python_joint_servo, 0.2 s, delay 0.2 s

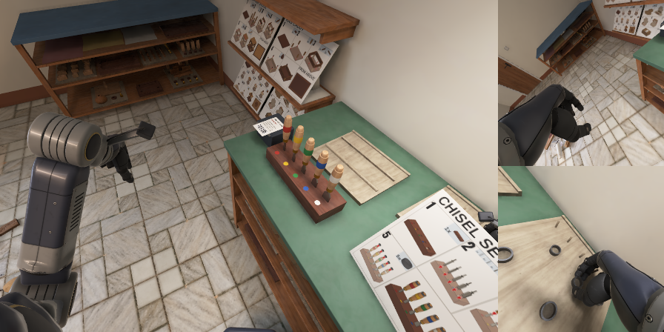R joints 82 72 -118 47 82 -21 20, 426 -680 27, 0 0 -100, 76 -65 0, 18, tips 15 31 124, 24 64 125, 6 64 125, -9 40 61, -21 39 55. L joints 52 42 -47 118 18 -110 33, 460 308 272, 0 0 -100, -91 -42 0, 17, tips 15 -25 125, 15 -69 126, 6 -43 74, -10 -41 66, -21 -39 59. Torso joints 638. Base. Camera 110 2 716, 65 3 -76, 4 -100 0
right.servo_j([1.428, 1.264, -2.062, 0.818, 1.434, -0.370, 0.342])
right.gripper.move(0.018)
right.move_thumb(0.015, 0.031, 0.124)
right.move_index(0.024, 0.064, 0.125)
right.move_middle(0.006, 0.064, 0.125)
right.move_ring(-0.009, 0.040, 0.061)
right.move_little(-0.021, 0.039, 0.055)
left.servo_j([0.913, 0.728, -0.818, 2.055, 0.311, -1.918, 0.573])
left.gripper.move(0.017)
left.move_thumb(0.015, -0.025, 0.125)
left.move_index(0.015, -0.069, 0.126)
left.move_middle(0.006, -0.043, 0.074)
left.move_ring(-0.010, -0.041, 0.066)
left.move_little(-0.021, -0.039, 0.059)
torso.move(0.638)
base.move(0.000, 0.000, 0.000)

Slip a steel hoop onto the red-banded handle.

right.servo_j([1.454, 1.408, -2.074, 1.010, 1.420, -0.450, 0.475])
right.gripper.move(0.003)
right.move_thumb(0.016, 0.041, 0.121)
right.move_index(0.023, 0.057, 0.123)
right.move_middle(0.006, 0.060, 0.123)
right.move_ring(-0.010, 0.041, 0.057)
right.move_little(-0.021, 0.040, 0.052)
left.servo_j([0.915, 0.725, -0.819, 2.054, 0.310, -1.916, 0.572])
left.move_thumb(0.015, -0.024, 0.124)
left.move_index(0.015, -0.070, 0.125)
